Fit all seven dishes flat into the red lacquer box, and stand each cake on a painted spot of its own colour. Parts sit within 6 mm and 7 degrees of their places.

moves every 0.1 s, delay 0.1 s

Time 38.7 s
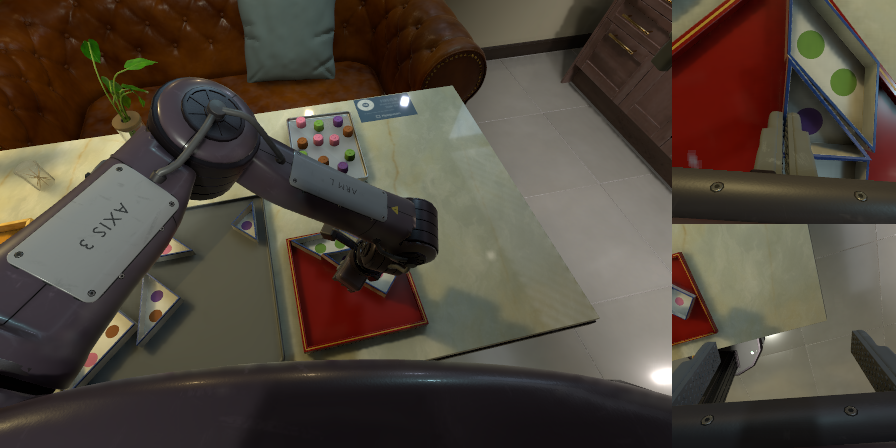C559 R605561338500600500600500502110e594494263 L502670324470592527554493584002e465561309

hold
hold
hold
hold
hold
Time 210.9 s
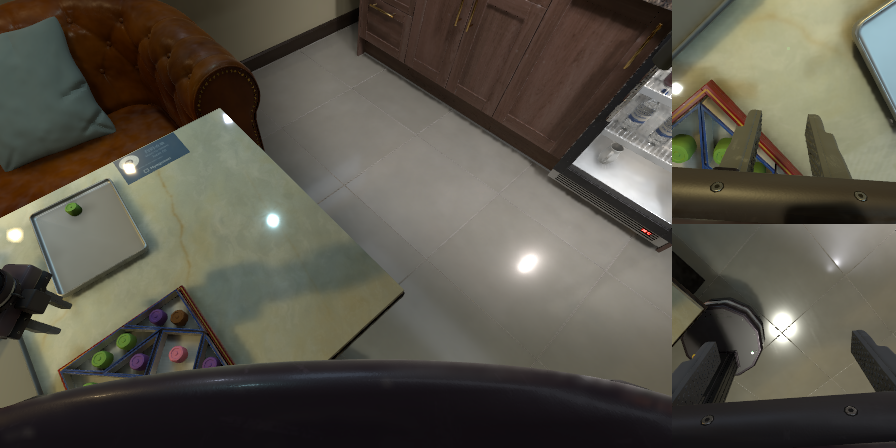C559 R605560339500600500600500502110e595494263 L366660297501600500506500600036e367554233

L463499551501515501500
L464499550501514501500
L467499545500511501500
L471499539500509500500e522509561
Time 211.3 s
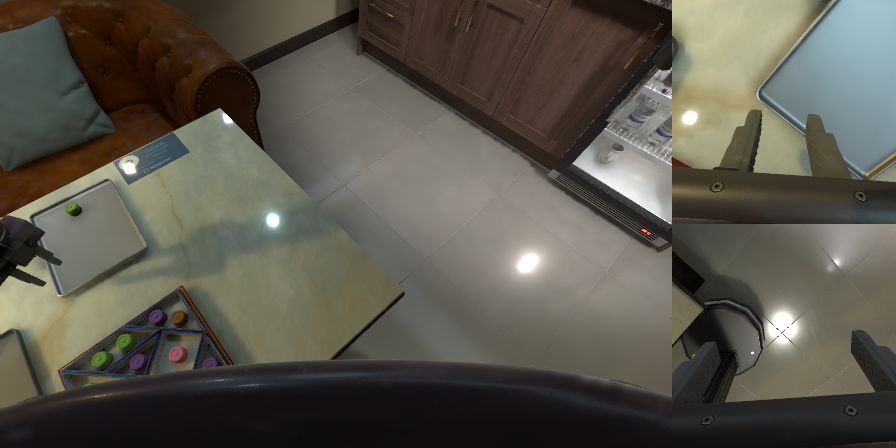C559 R605560339500600500600500502110e595494263 L350660320501600500529500596036e370559256

L476499531501506501500e524505553
L481497524501504502500e526507544
L490498511e519508528
L497497503
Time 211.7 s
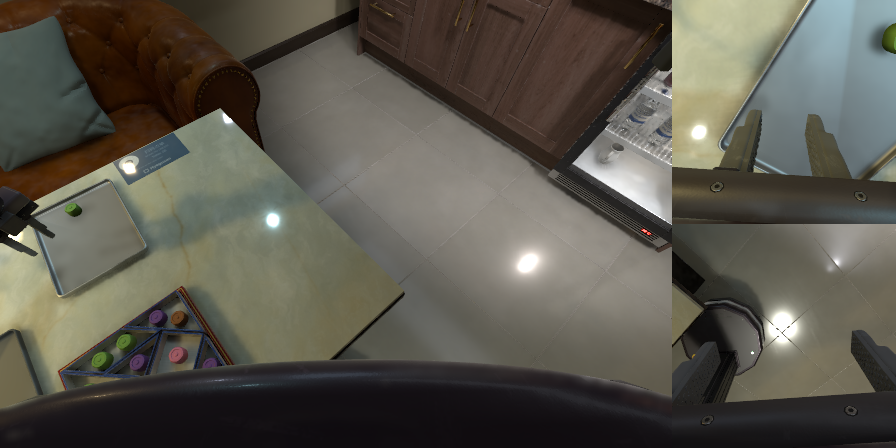C559 R606560338500600500600500502110e595494262 L339661334501600500539500592036e380563278

hold
L500499497
hold
B505506494
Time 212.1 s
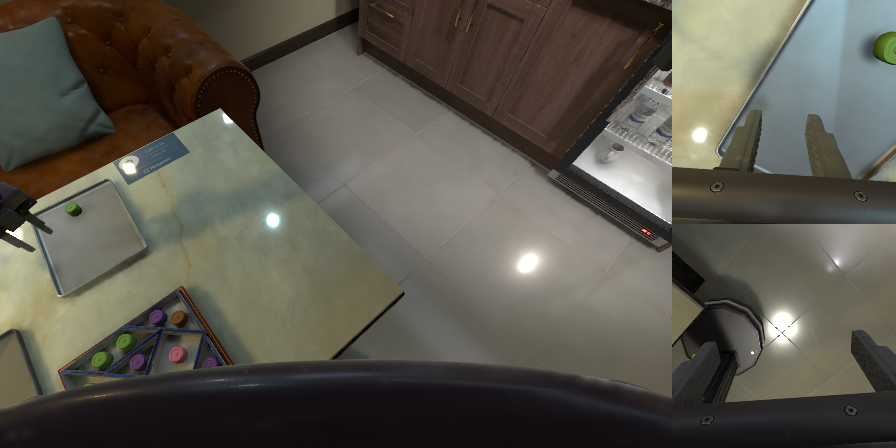C559 R606560338500600500600500502110e595494262 L338660336500600500539500592036e381563281

B514518484
B523530475
B528535471
B526532473
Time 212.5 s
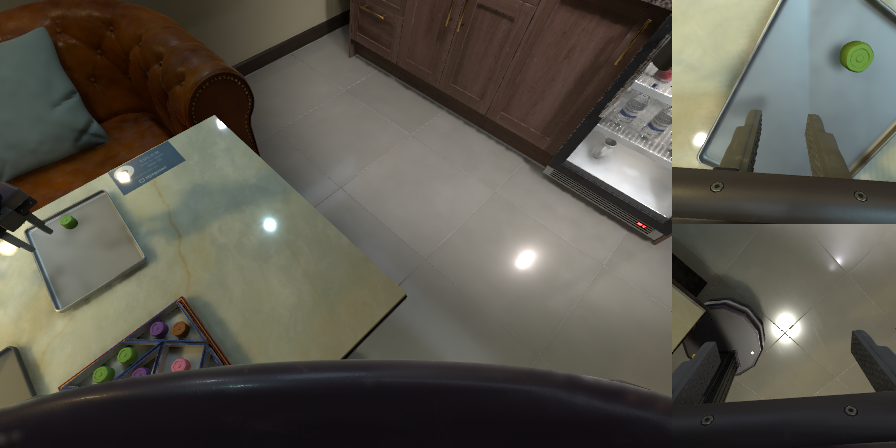C559 R605561339500600501600500502110e593494265 L337659337500600500539500592036e379564283

B519524481
B508511491
hold
hold
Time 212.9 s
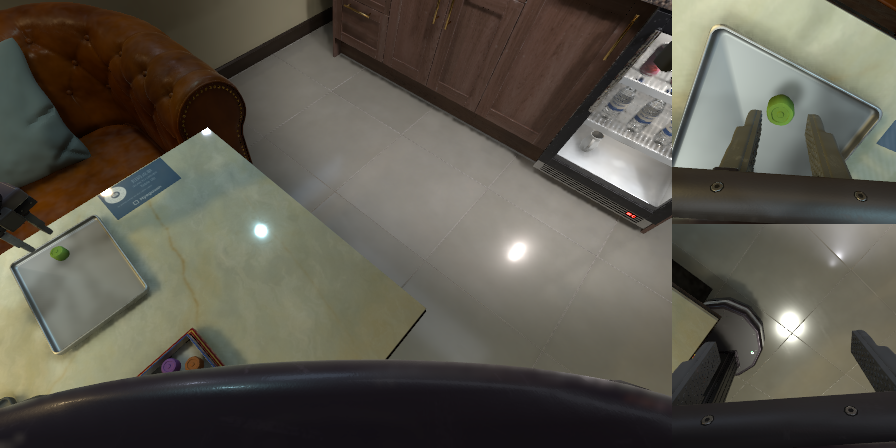C560 R607560337501600500600499502110e598494259 L340662335501600499539501592036e384563277

hold
hold
hold
hold
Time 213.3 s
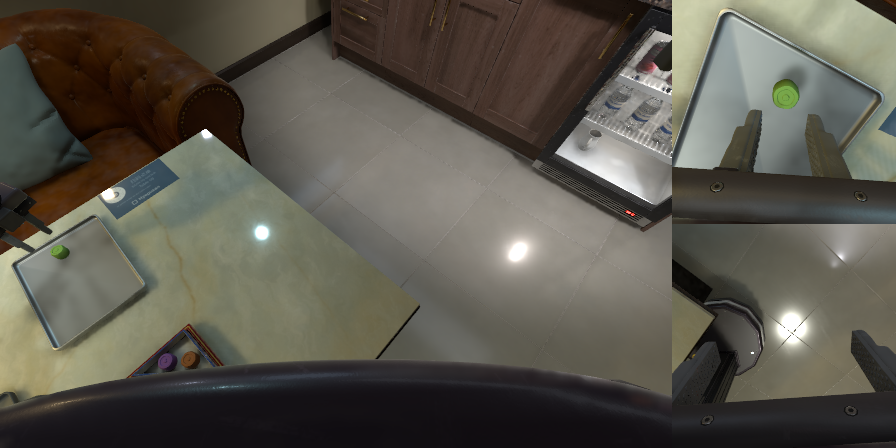C559 R605561339500600501600500502110e594494264 L338659336500600500539500592036e380564282

hold
hold
hold
L503508498
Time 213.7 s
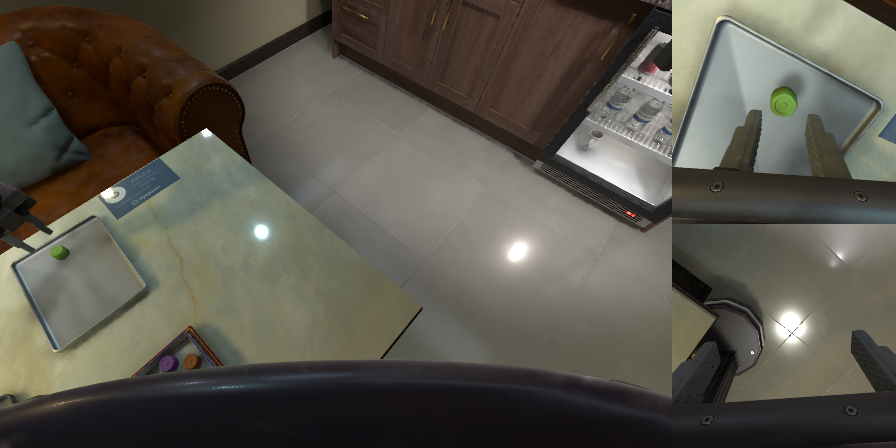C559 R606560338500600500600500502110e595494262 L338660336500600500539500592036e381563280

L503520498
L502525498
L502523498501500500494
L503517498
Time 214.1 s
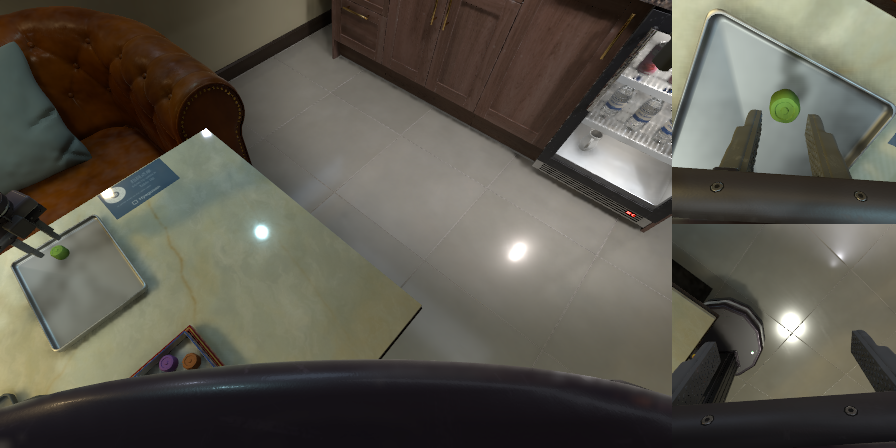C559 R605560338500600500600500502110e595494262 L339668335500600500539500592036e384568282

L502511498
L502505498
R501500499
hold
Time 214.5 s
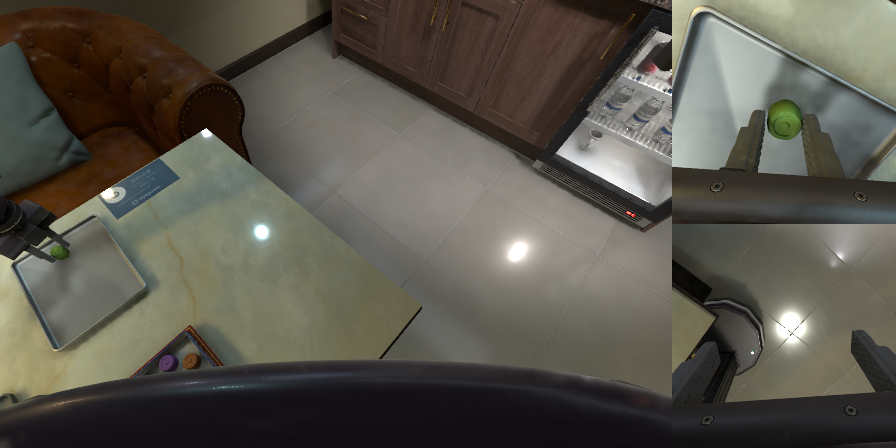C559 R605560338500600500600500502110e595494262 L339674335500600500539499592030e386573284

hold
hold
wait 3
L502498498
hold
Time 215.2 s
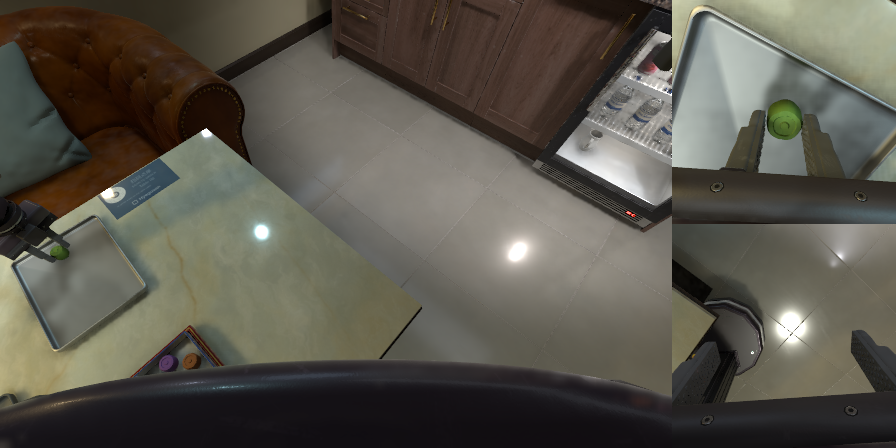C559 R605560338500600500600500502110e595494262 L339674335500600500539500592030e386572284

L502498498
hold
hold
L502498498500500500497
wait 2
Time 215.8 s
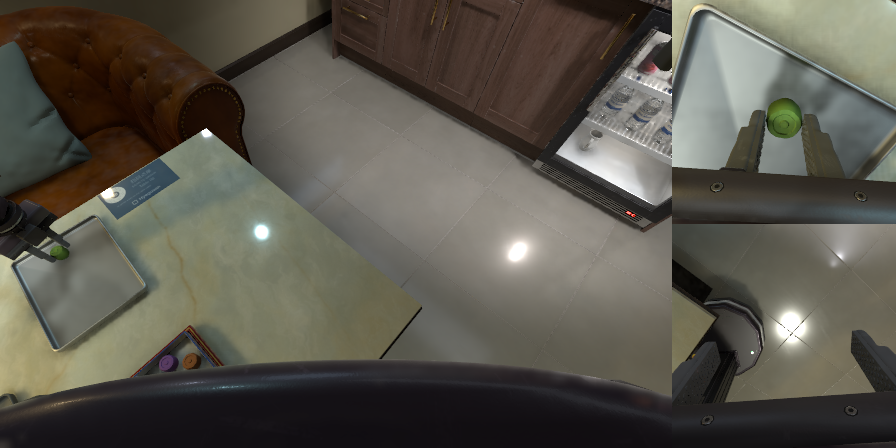C559 R605560338500600500600500502110e595494262 L339673335500600500539500592030e386572284

hold
hold
hold
L500490499
L500481497
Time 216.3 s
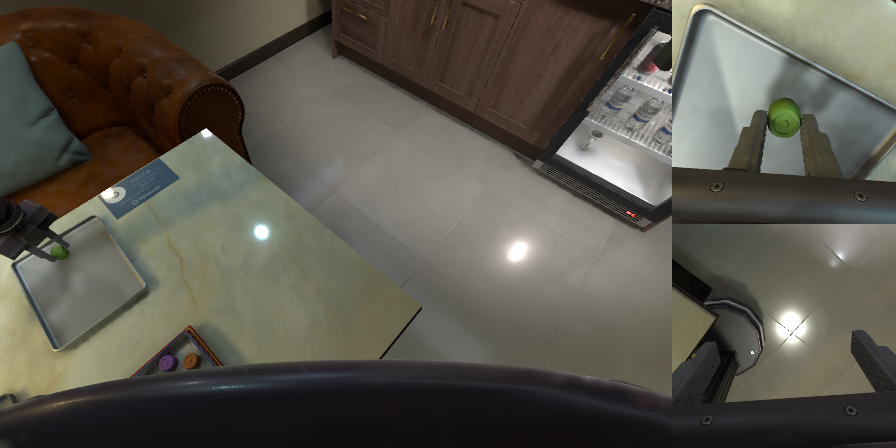C559 R605560338500600500600500502110e595494262 L339673335500600500539500592027e386572284

L507474490499500500500
L514471483
L521477476
L527487470
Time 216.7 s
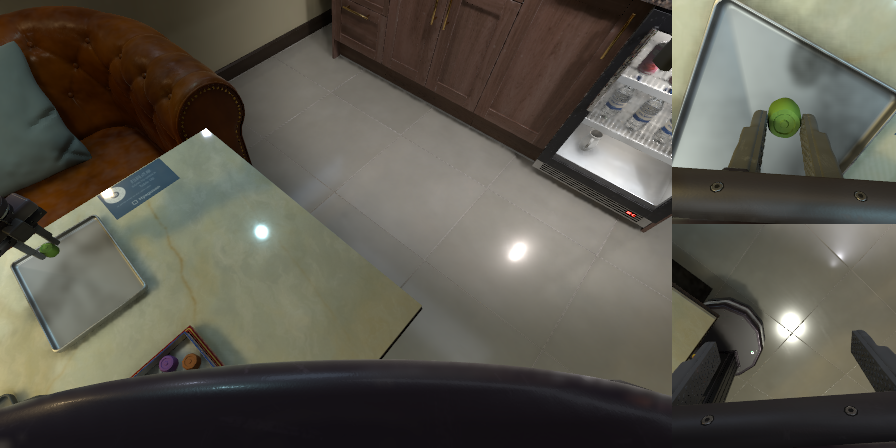C559 R605560338500600500600500502110e595494262 L341664332500600499539501592027e377563273

L531493467500501500500
L536497462
L540499457500502500500
L542499454
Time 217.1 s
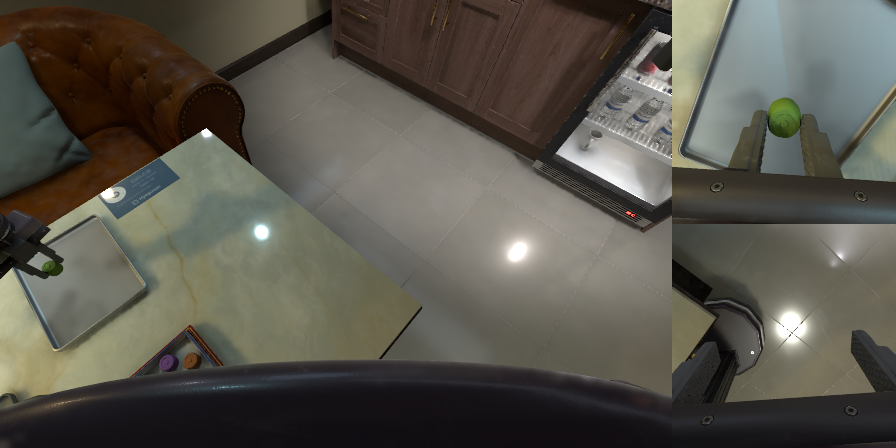C559 R605560338500600500600500502110e595494263 L354660317499600500540501592027e369558252

L542499454500502499500
L542500454
L541500455500502499500
L541500455
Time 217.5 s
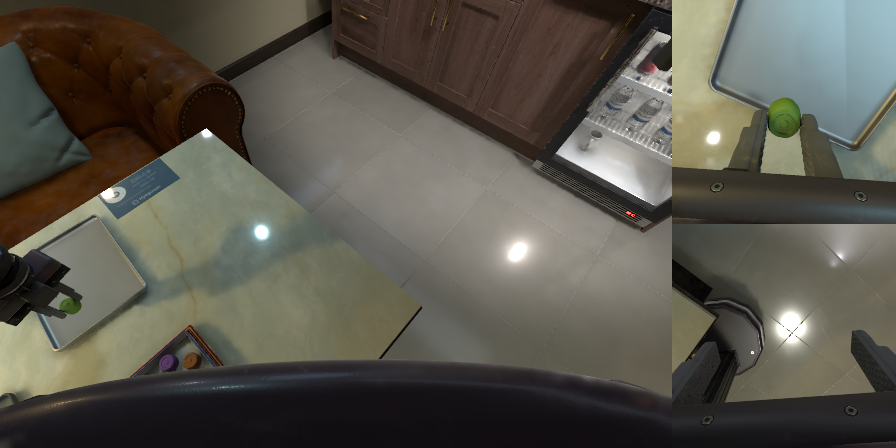C559 R605560339500600500600500502110e595494263 L372660297499600500542500591027e367554233

L541500455500502499500
L541499454
L540499454500501500500
L539500455500501500500
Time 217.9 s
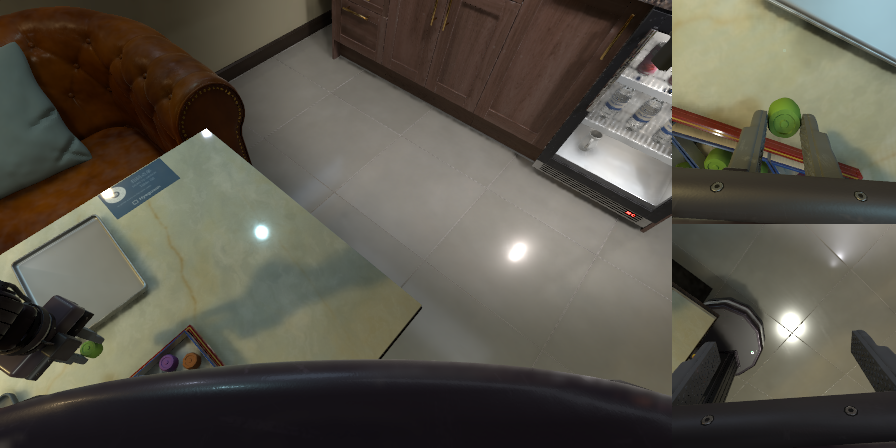C559 R605560339500600500600500502110e595494263 L390660277500600500544500590027e370549219

L538500457500502499500e508491481
L534500462e508492482
L528499469500501500500e506493488
L517499479e504496493
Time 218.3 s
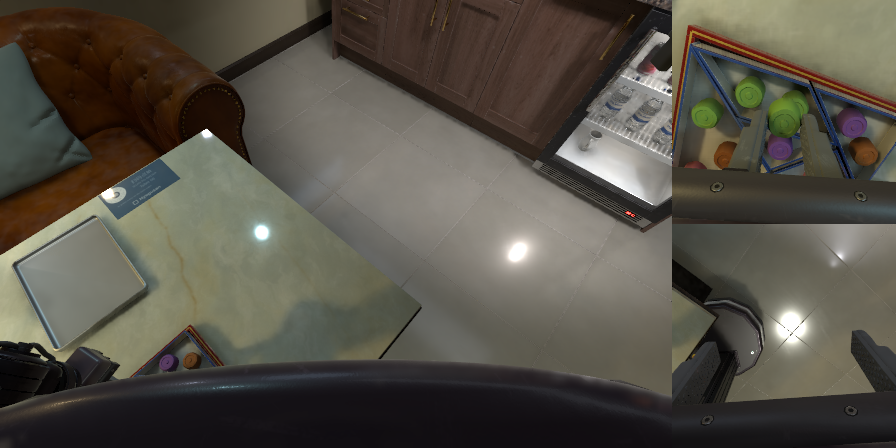C559 R605561339500600500600500502110e595494264 L406660259500600500546500589027e373544210

L508500490e502500496
L504500494e502502495
L494498493499500502500e510511477
L490497490499499503500e522525457
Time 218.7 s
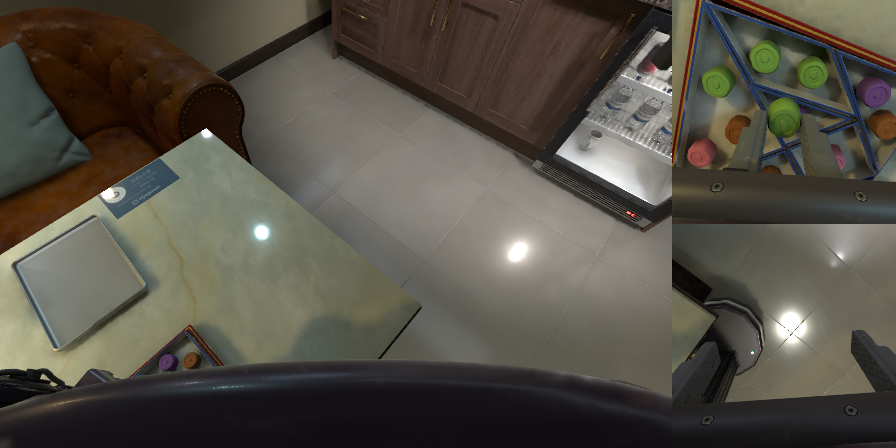C559 R605560339500600500600500502110e594494264 L411660253499600500546500589027e375543207

L502499492500499501500e531545450
L515502497501501497500e531550463
L513502501e517531485
hold
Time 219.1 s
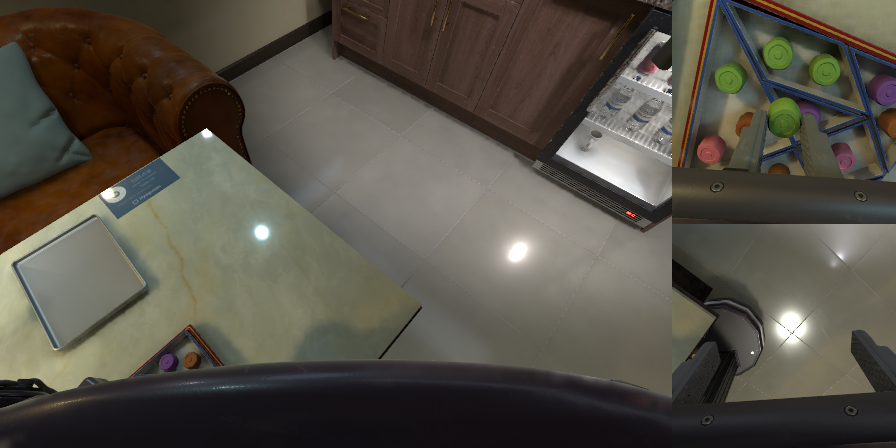C559 R605560339500600500600500502110e594494264 L412659251499600500546501589027e387558188

L500500501
hold
hold
hold
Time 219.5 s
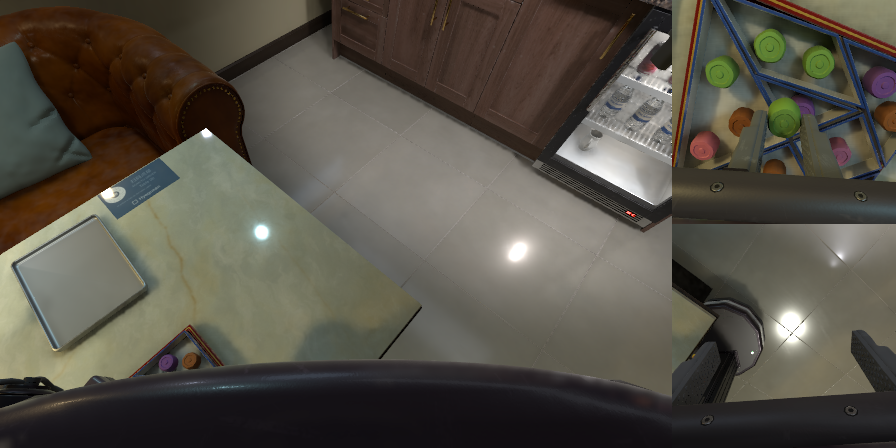C559 R605560339500600500600500502110e594494264 L413660251499600500547500588027e388561187

B498498502
B490490506
B479478512
B470469517
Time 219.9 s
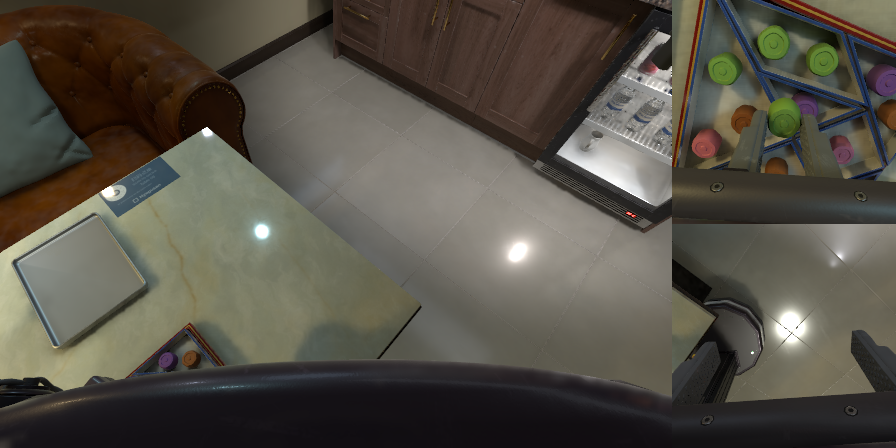C559 R606560339501600500600499502110e596494262 L414660251500600500547500589027e390561186

B465464519
B465464518
B471470515
B482481511
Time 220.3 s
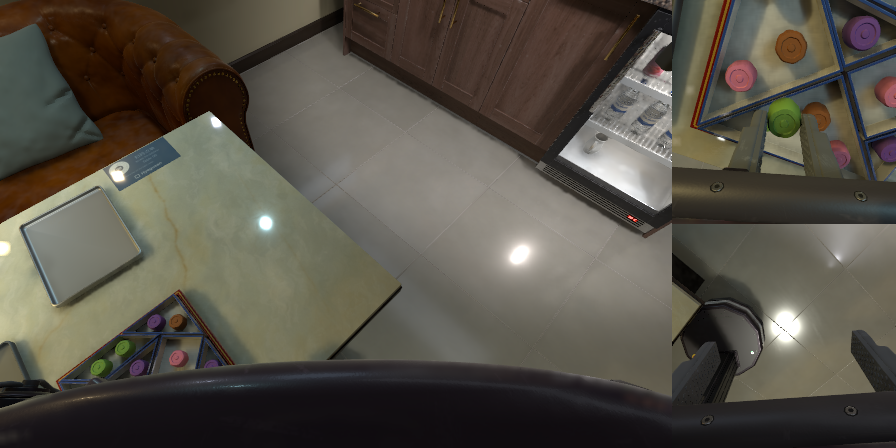C559 R606560339500600501600500502110e594494264 L413659251499600500546500589027e388561187

B494493505
hold
hold
hold
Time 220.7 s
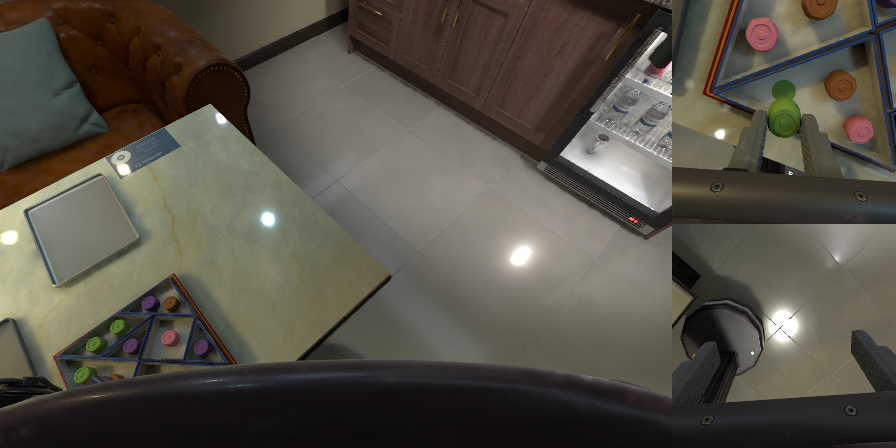C559 R605560339500600500600500502110e593494265 L412660252499600500546500589027e387561188

L503498496500500500500
L503498496
hold
hold
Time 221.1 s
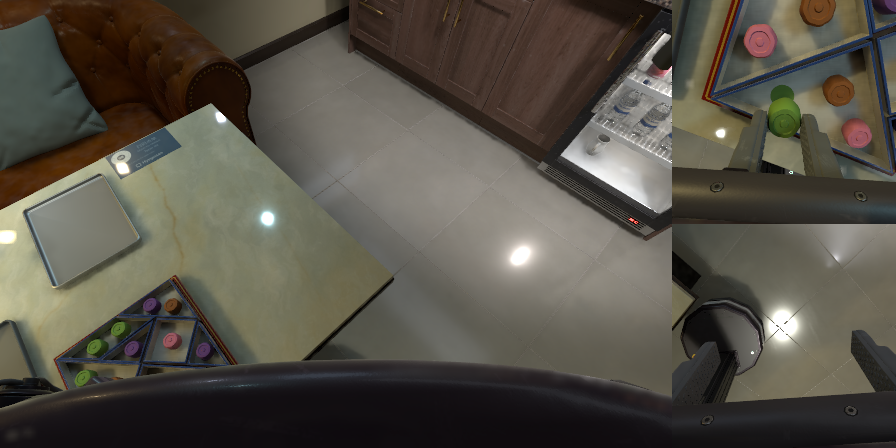C559 R605560339500600500600500502110e594494264 L413660251500600500546500589027e388561187

hold
hold
hold
hold
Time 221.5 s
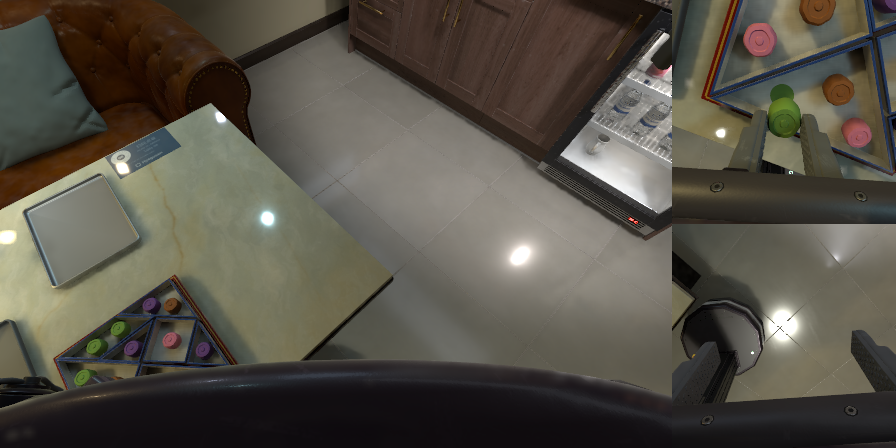C559 R605560339500600500600500502110e595494264 L413660251500600500546501589027e388561187

L501508497e495497504
L501518497
L500522498
L498521499
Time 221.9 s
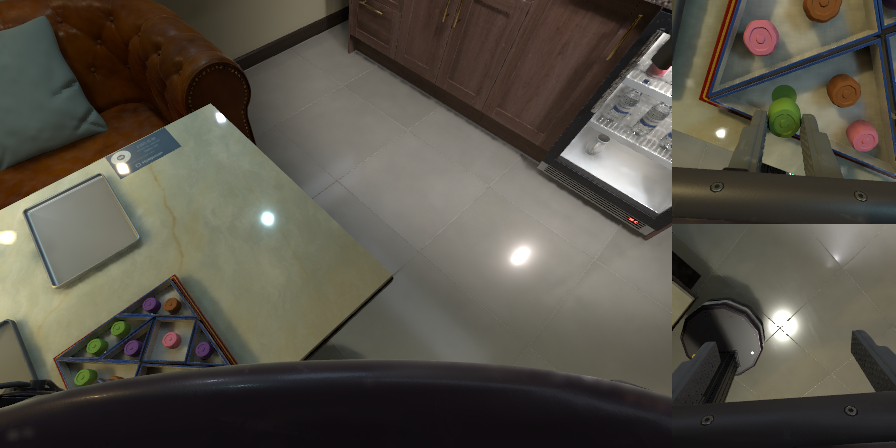C559 R605560339500600500600500502110e594494264 L413664251500600500546501589027e386561189

L495516498500499501500e476484527
L499511499501500500503e462467551
L504507500e473476545
L504503500e489492521
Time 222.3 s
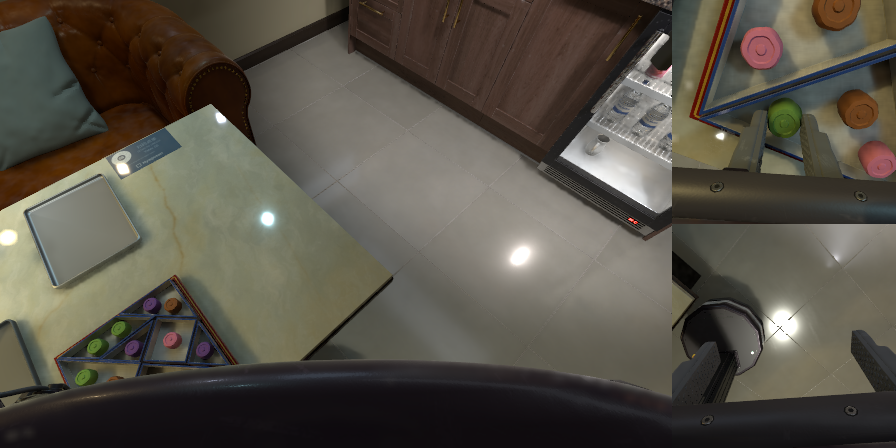C559 R605560339500600500600500502110e595494264 L412672251499600500546501589027e377555202

Le496498506
hold
hold
hold
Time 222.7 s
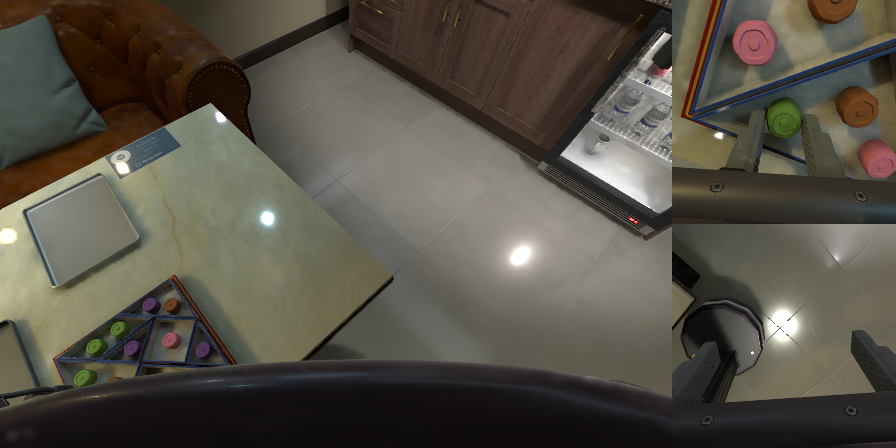C559 R605560339500600500600500502110e594494264 L413672250500600500546500589030e374552207

hold
hold
hold
hold
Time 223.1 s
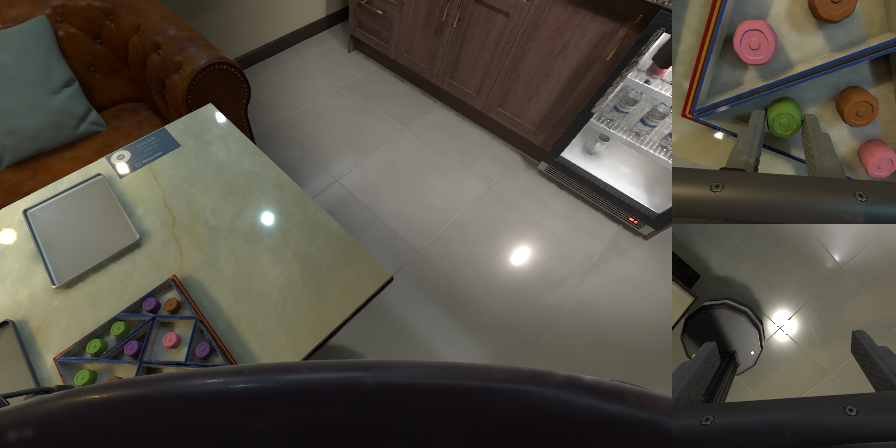C559 R605560339500600500600500502110e594494264 L413672250500600500546500589030e374552207

hold
hold
L499500499
L499501500
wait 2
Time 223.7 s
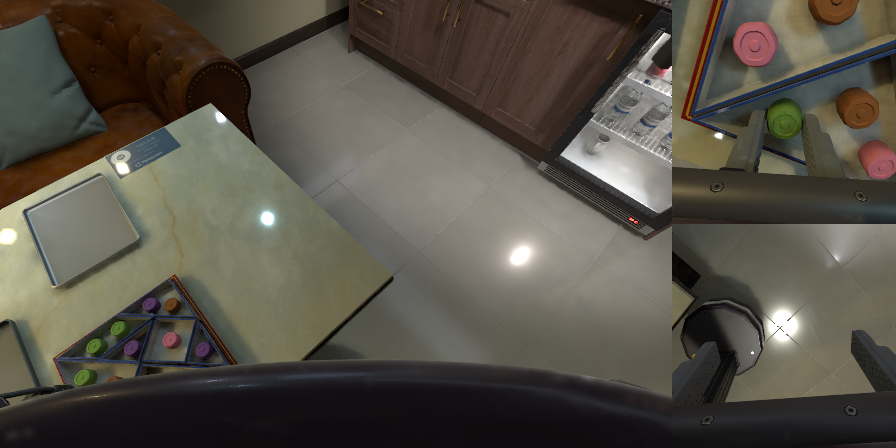C559 R605560339500600500600500502110e594494264 L413672251500600500546500589030e374552207

hold
L500489499
L499477500
L496469506
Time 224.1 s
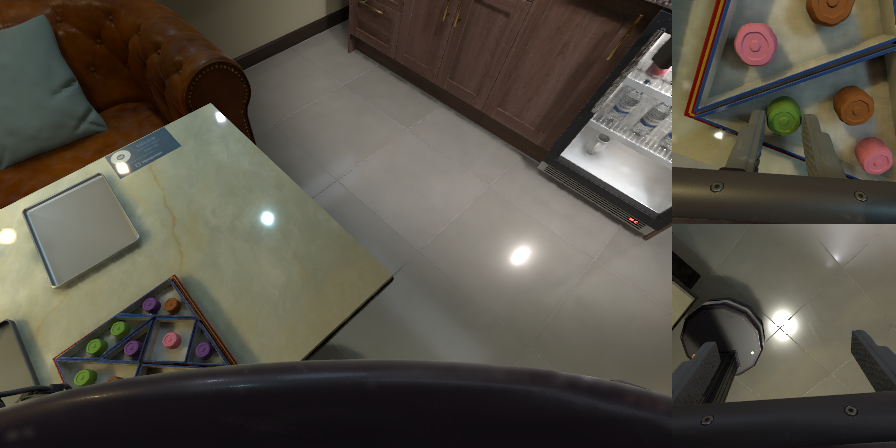C559 R605560339500600500600500502110e595494264 L413669251500600500546500589030e375551205

L491464514500500500540e508497486
L484465524500500500540e502507494
L479469531500500500540
L476472535499500500540
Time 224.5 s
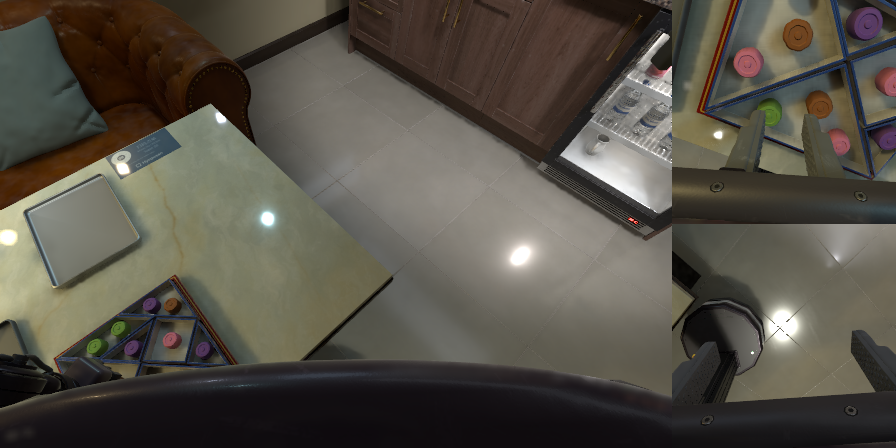C559 R605561339500600500600500502110e594494264 L408654259500600501546499589030e378550199

Re499500500 L475473537499500500540e486499527
L476473537500500500540e487492528
L478474535500500500534e489488529
L481478530e491489526
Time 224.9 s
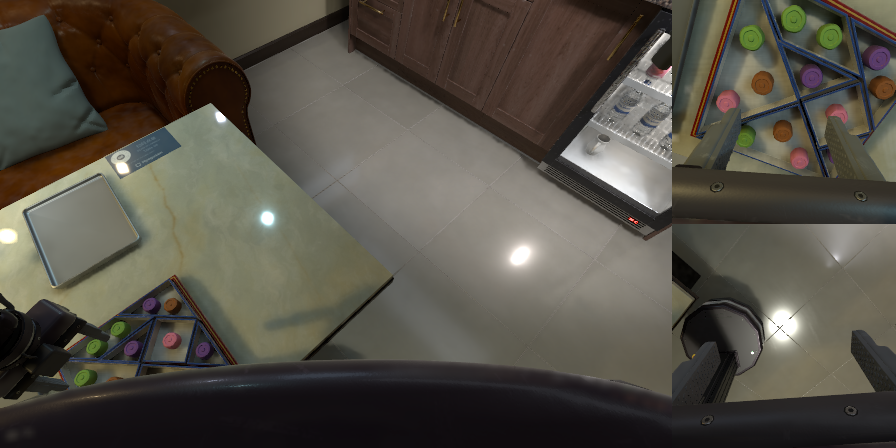C559 R605560339500600500600500502110e595494263 L397642275500600500546500589077e374549209

L486483523e494492521
L492490512e497496512
L498497503
hold
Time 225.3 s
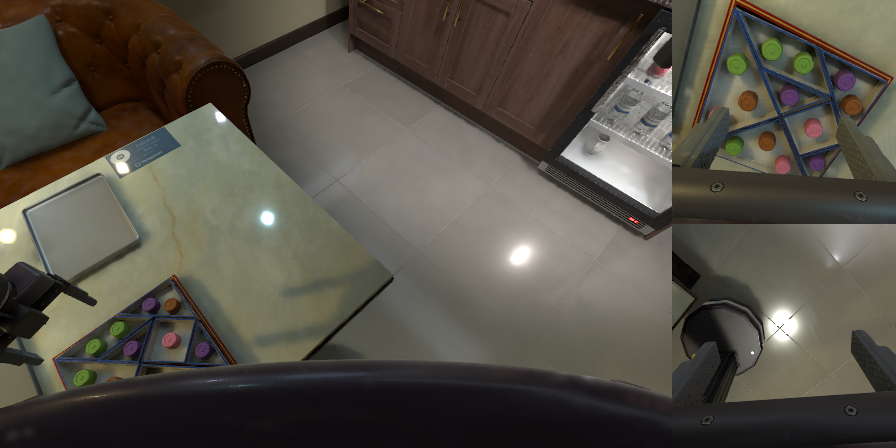C559 R605560339500600500600500502110e594494263 L392636283500600500546500589089e371545216

hold
hold
hold
hold
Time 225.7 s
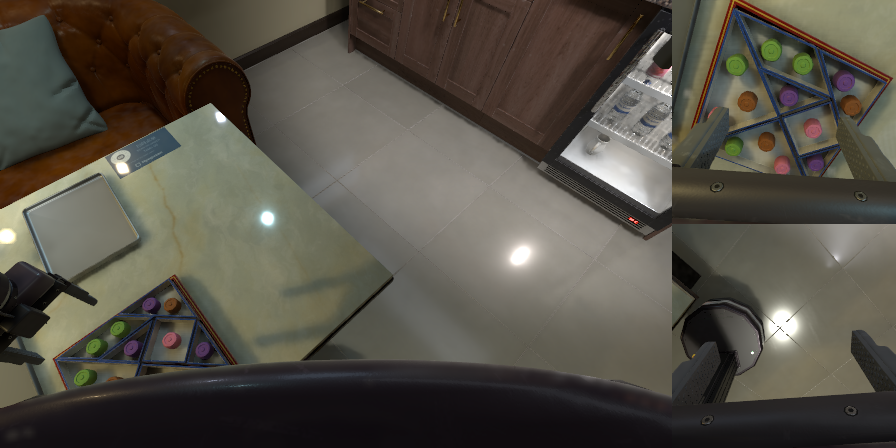C559 R605560339500600500600500502110e594494263 L392636284500600500546500589089e371545217

hold
hold
hold
hold
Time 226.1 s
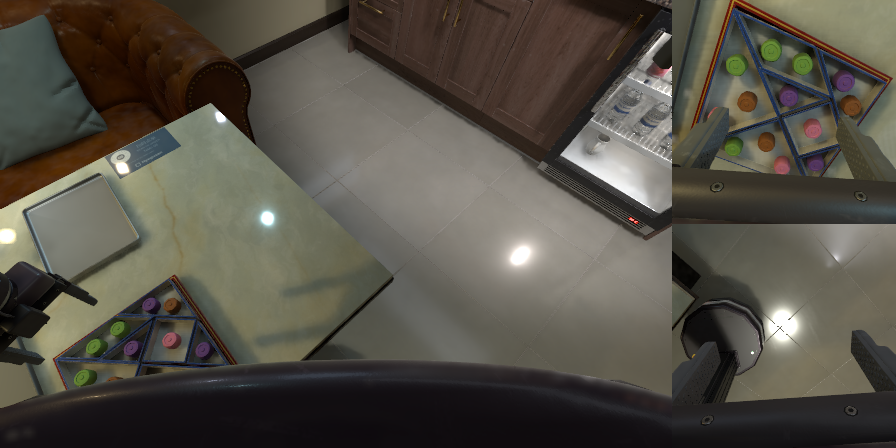C559 R605560339500600500600500502110e594494263 L392636284500600500546500589089e371545217

hold
hold
hold
hold
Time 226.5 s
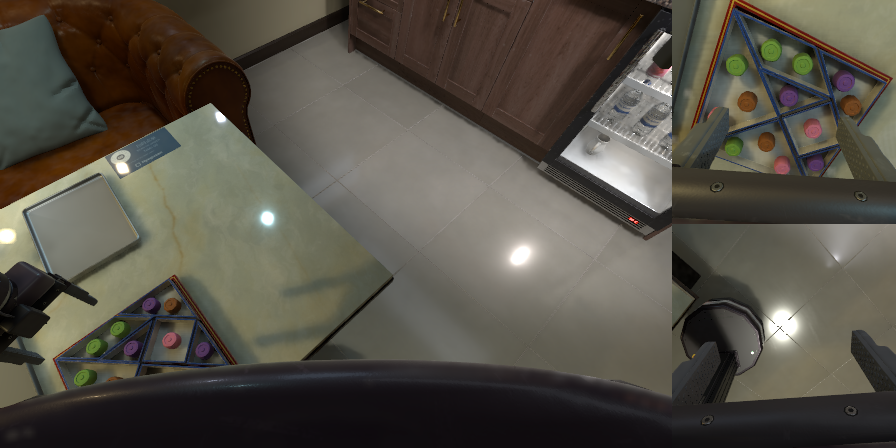C559 R605560339500600500600500502110e594494263 L392636284500600500546500589089e371545217

done
